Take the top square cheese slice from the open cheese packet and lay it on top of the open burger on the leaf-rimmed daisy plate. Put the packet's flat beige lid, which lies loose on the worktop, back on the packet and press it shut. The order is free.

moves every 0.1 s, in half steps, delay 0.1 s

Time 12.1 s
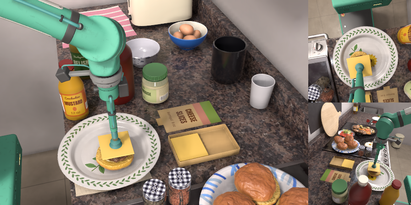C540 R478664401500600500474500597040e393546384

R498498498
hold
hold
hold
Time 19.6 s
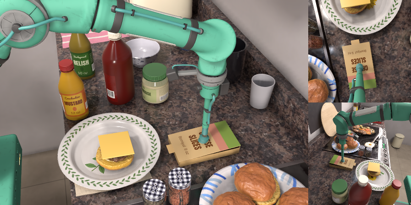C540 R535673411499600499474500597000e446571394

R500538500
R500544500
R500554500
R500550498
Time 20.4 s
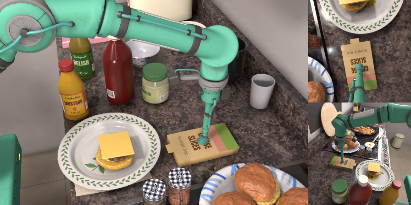C540 R536676411497600499474500597000e447573395

R499530496
R499524496
R499516496
R499506496
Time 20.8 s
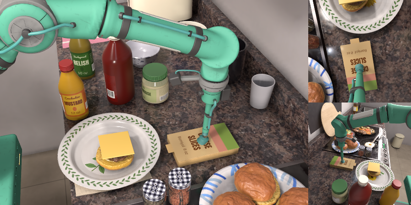C540 R536677411497600499474500597040e448573395

R499494496
R501482496
R501464496
R498444498
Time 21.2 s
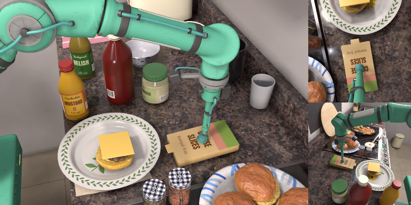C540 R535673411497600499475500597040e446571394

R489424496
R475412493
R455416491
R441432489
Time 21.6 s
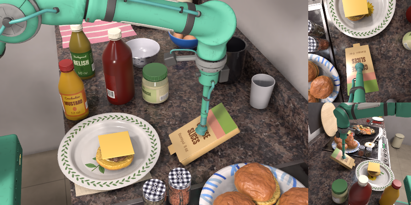C540 R532657410500600500474500597040e436563392

R445450487
R457466490
R476482495
R492494498
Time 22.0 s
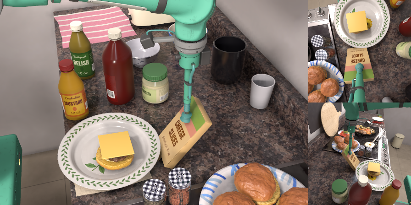C540 R521648408501600500474500597040e427556390

hold
hold
hold
R518504503
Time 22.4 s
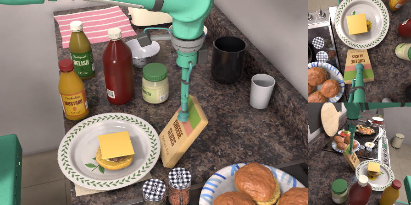C540 R521648408500600500474500597040e427557390

R535514507
R547528509
R551536510
R549546511
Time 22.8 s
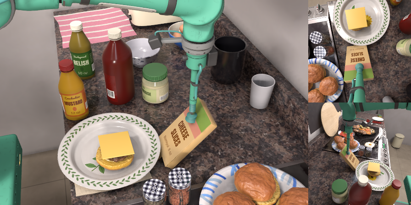C540 R529652410499600500474500597040e437563392

R545552509
R539554508
R531550506
R522542504
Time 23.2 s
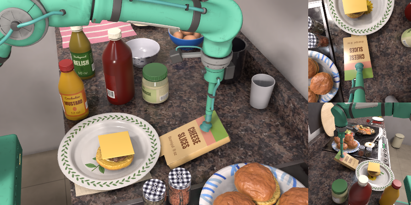C540 R539664412499600500474500597040e447572394

R514536503
R510530502
R508528502
R504524501
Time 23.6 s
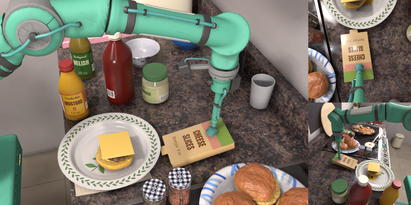C540 R542671413498600500474500597040e451576395

R500520500
hold
hold
hold
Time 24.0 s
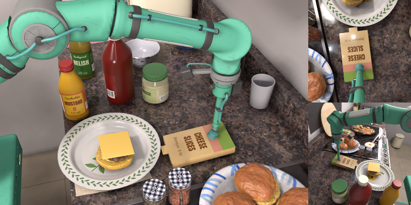C540 R542673413497600500474500597040e452577395

R498506498501500494460
hold
R498506498502500492500
hold
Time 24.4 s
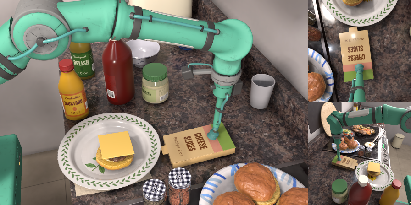C540 R542674413497600499474500597000e452577395

R496504499
hold
hold
hold
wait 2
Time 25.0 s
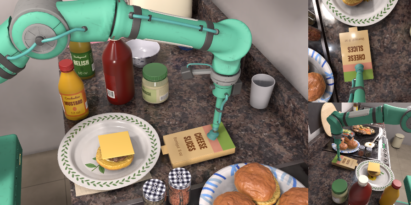C540 R542674413497600499474500597000e452577395

R498508498501500494530
R498510498
R498512500
R498512500
hold
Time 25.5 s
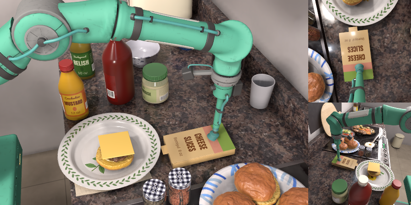C540 R542675413497600499474500597040e453578396

hold
hold
R500510500505500487500
R500514500506500481500
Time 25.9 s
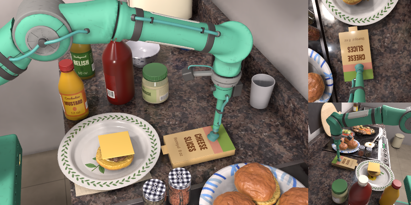C540 R543675413498600500474500597040e452577395

R500514500504502478500
R502518500504500478500
R502520500506500481500
R502522500506500481500
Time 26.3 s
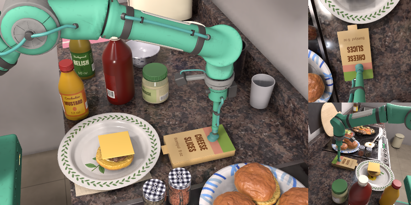C540 R543676413505600502474500597040e448574395

hold
hold
R502520500503502484500
hold
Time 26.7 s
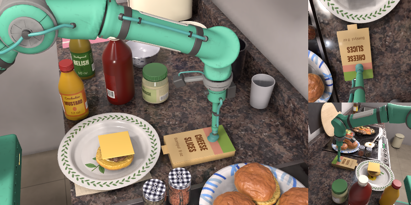C540 R544676413507600501474501597040e448573395

R498520502505500485500
R496520501
hold
hold
R494524501507500483500
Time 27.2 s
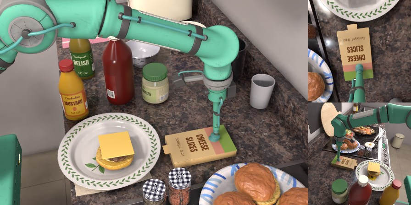C540 R544676413508600501474501597040e448573395

R494528501508500481500
R488534500510500482500
R480540500510500482500
R471546503511502486500
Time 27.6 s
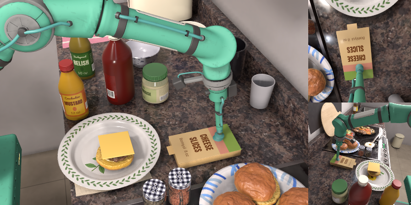C540 R548675412516599501473504596040e446572394

R460550505512504490500
hold
R439556509
hold
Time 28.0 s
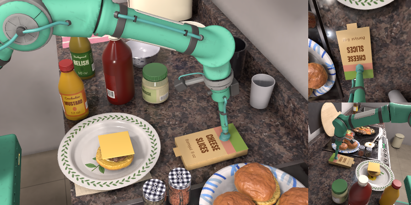C540 R551675412520598499472507596040e446572395

hold
R504502499500500500500
hold
hold
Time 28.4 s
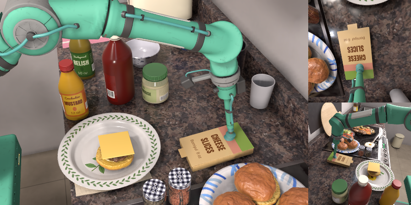C540 R556674411517598495471509595040e451577396

hold
hold
hold
hold
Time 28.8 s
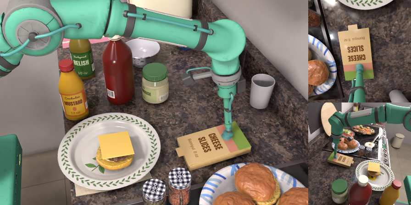C540 R552673412515599497472507596040e449575395

hold
R493522503507500487500
R489528504511500488500
R485532503511500488500
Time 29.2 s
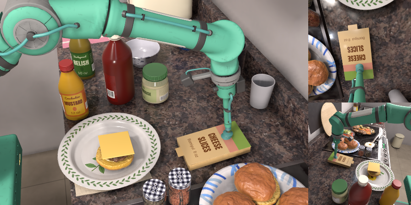C540 R552673412515599500471504596040e449574395

R487534502511502488500
R483536503510502490500
R479538504512502490500
hold
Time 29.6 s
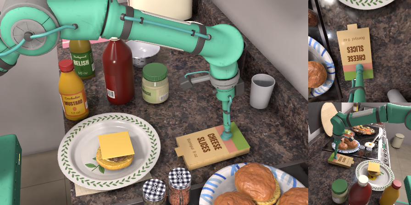C540 R552674412516599502471502596040e449574394

R477536504
hold
hold
hold
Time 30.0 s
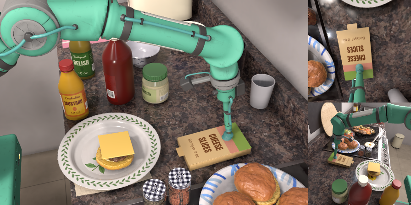C540 R553674412517599502471503596040e449575394

R466536508
R462540509512500490500
R456542508
R451546509
R447550510513502494500
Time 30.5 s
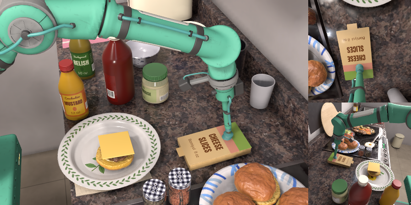C540 R553674412520598502471504595040e447573394

R445552510
R443552509
hold
hold
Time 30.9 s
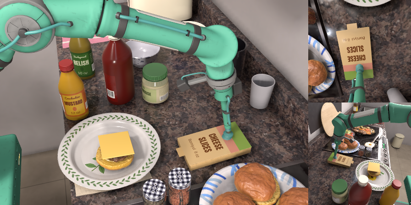C540 R553674412521598501470506595040e447573394

R502502498500500500500
hold
R483510505
hold
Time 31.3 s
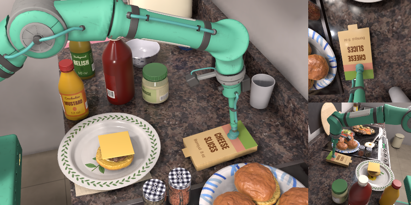C540 R556672412517599497470508595040e451576395

R485516501
hold
hold
R494512501507500483500
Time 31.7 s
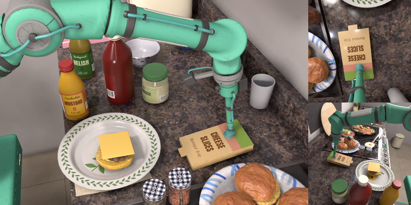C540 R554672412516599499470506595040e450575395

R487508502511500476500
R485508503511500474500
R483512503511500476500
R484516501511500476500
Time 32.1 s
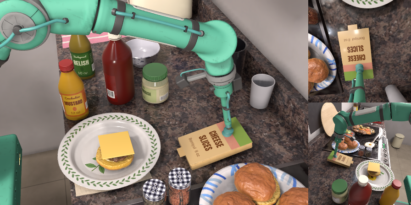C540 R553670413524597504470504595040e442569393

R484518501511502476500
R484522501510502478500
R485524501508502479500
hold
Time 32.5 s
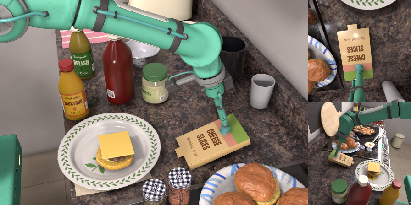C540 R551667413533594508469503595040e436564391

hold
hold
R487542504508500489500
R487552506
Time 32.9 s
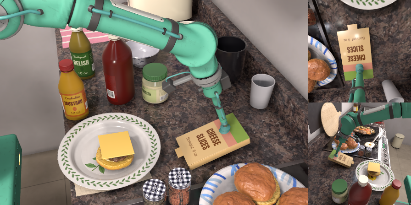C540 R551667413534594507470504595040e436564392

R485560505
R480564506
R470570508
R457576510
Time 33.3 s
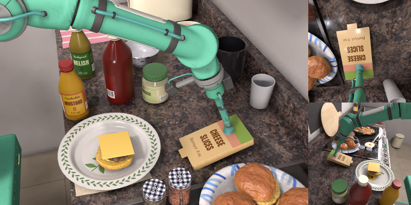C540 R555668412537593505469508595040e438566392

R449580511
R441584509
hold
hold
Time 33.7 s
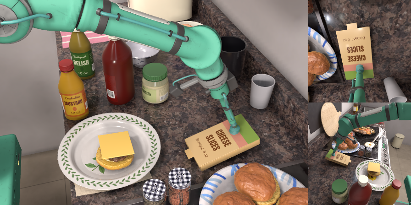C540 R558668413539592505468509594040e440567393

hold
hold
R504502501500500500500
hold
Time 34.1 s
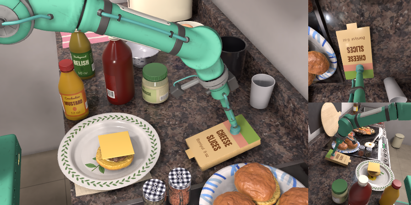C540 R562666412538593501466513593040e443569394

hold
hold
R482526501
R492524500
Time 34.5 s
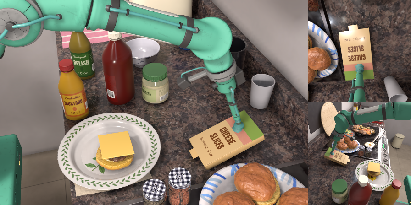C540 R560666413535594503467509594040e442569393

R491524502506500491500
R475522512509500498500
R457520524509500504500
R440514535506502511500
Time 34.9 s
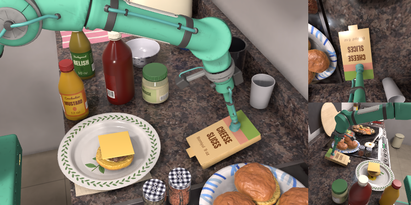C540 R555666415530595505466505594040e441568394

R433506542503502517500
R443490532500502520500
R456474518498502522500
R466460506495500524500
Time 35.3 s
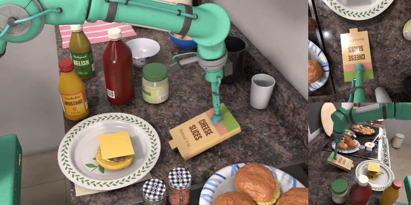C540 R544663421512599503466501594040e443569397

R474452497496500522500
R489450496497502514500
R502452498
R504470501
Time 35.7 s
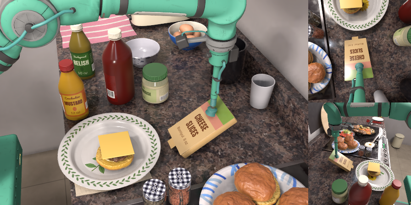C540 R541654421500600501466499594040e448572398

hold
hold
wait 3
R496498497
hold
